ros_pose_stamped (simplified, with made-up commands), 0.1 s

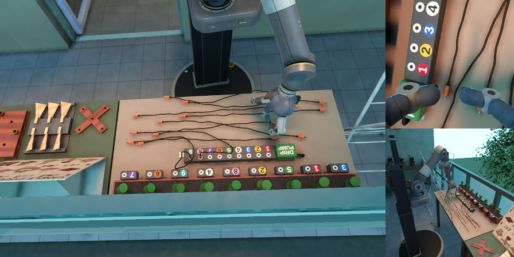R 576 122 101, 24 -20 -95, -97 -3 -24, 23, tips 0 -24 158, 30 124 157, 0 22 160, -30 125 157. Base. Camera 961 -172 1009, -42 0 -91, 13 99 -7
pose: {position: {x: 0.5763, y: 0.1220, z: 0.1007}, orientation: {x: -0.700, y: 0.696, z: -0.158, w: 0.011}}
gripper: {position: 0.0226}
thumb: {thumb_x: 0.0000, thumb_y: -0.0239, thumb_z: 0.1577}
index: {index_x: 0.0303, index_y: 0.1245, index_z: 0.1567}
middle: {middle_x: 0.0000, middle_y: 0.0219, middle_z: 0.1599}
ring: {ring_x: -0.0303, ring_y: 0.1248, ring_z: 0.1569}
base: {forward: 0.0000, left: 0.0000, turn_left: 0.000}

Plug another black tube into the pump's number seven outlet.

pose: {position: {x: 0.5871, y: 0.1675, z: 0.0967}, orientation: {x: -0.697, y: 0.710, z: -0.081, w: 0.052}}
gripper: {position: 0.0223}
thumb: {thumb_x: 0.0000, thumb_y: -0.0241, thumb_z: 0.1578}
index: {index_x: 0.0303, index_y: 0.1251, index_z: 0.1564}
middle: {middle_x: 0.0000, middle_y: 0.0224, middle_z: 0.1598}
